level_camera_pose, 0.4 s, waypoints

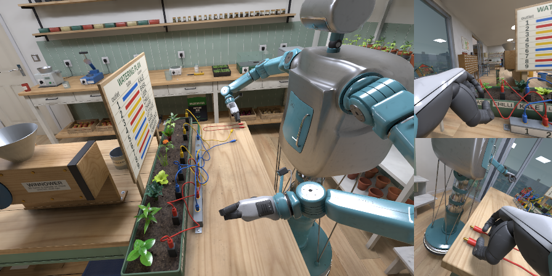R 175 625 1150, 32 93 -17, -5 -17 -98, 8, tips 18 31 106, 18 64 108, 7 43 74. L 26 482 364, -64 65 41, 74 41 53, 12, tips 17 -28 106, 17 -66 108, 6 -44 74. Base. Camera 652, -4 54 84, 100 7 0
R544656537532593483495483402008t500500500i500500500m500500500 L507620341436565541574541553012t500500500i500500500m500500500 B500500500

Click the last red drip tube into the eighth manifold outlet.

R544658538532593482492484402008m499500500 Lt500501500m500500499
